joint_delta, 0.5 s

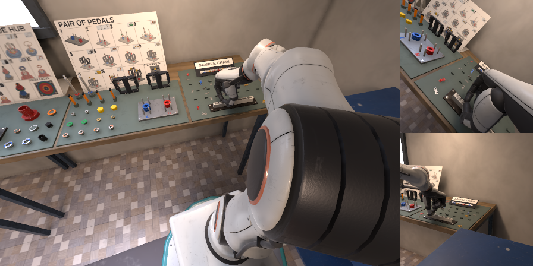R joints 34 -12 123 22 49 -74, 501 -182 25, 4 -1 -100, 99 11 4, 0, tips 24 56 154, 26 75 156, 9 61 96, -14 56 86, -30 54 77. Torso joints 251. Base. Camera 11 109 510, 59 -21 -78, -36 -93 -1

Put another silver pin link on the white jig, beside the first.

R519524480516547458500t501502499i500498499m500500500r500500500l501500500 B500500500
